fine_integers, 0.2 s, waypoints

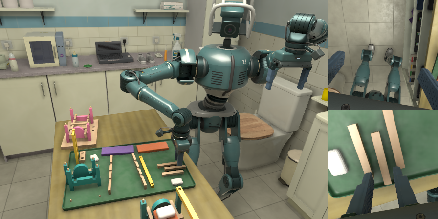R 431 -291 55, -1 0 -100, -99 -10 1, 29. L 477 62 406, 0 0 -100, 0 -100 0, 110. Base. Camera 1202 -458 691, -88 11 -45, 11 99 4
43066,-29071,5526,23287,-21019,-96,2943,47665,6164,40563,31415,7,-5,11000,0,0,0

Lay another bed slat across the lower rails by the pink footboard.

43066,-29071,4026,23243,-21080,-27,2342,47627,6127,40588,31415,7,-4,11000,43,14,2
